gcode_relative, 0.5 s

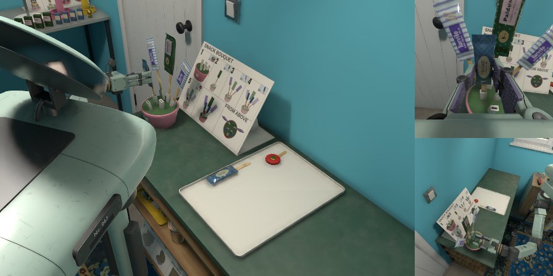R 871 206 202, 80 -58 -12, -57 -81 16, 35. Base. Camera -305 -457 923, 75 26 -61, 33 -94 0

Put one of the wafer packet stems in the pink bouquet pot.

G91 G1 X0.0 Y0.0 Z0.0 A0.0 B0.0 C0.0 S52.2
